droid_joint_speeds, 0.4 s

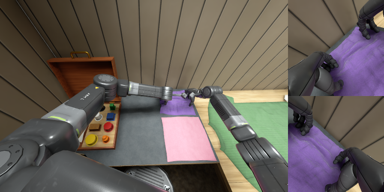R joints 52 20 -48 60 53 -53 -6, 627 -131 835, -1 5 -100, 86 51 2, 67, tips 15 -1 124, 21 72 126, 4 91 125, -12 62 122, -27 102 104. L joints 74 14 -100 76 37 -66 92, 568 23 835, 2 -5 -100, -98 -18 -1, 41, tips 15 -21 124, 21 -74 125, 4 -80 125, -12 -75 121, -28 -77 110. Torso joints 339. Base. Head 18 48. Camera 73 24 1429, 62 21 -75, 31 -95 0

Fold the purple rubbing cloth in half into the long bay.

[0.00, 0.00, 0.00, 0.00, 0.00, 0.00, 0.00, 0.51, 0.000, 0.029, -0.002, 0.000, -0.014, -0.005, 0.001, -0.011, 0.000, 0.003, 0.026, 0.000, 0.000, -0.010, 0.006, -0.01, -0.01, 0.00, -0.02, 0.00, 0.01, 0.00, 0.71, 0.000, -0.009, 0.001, 0.000, 0.012, 0.000, 0.000, 0.009, 0.000, 0.000, 0.013, 0.000, 0.000, 0.012, 0.000, 0.000, 0.000, 0.000, 0.000, 0.00, 0.00]
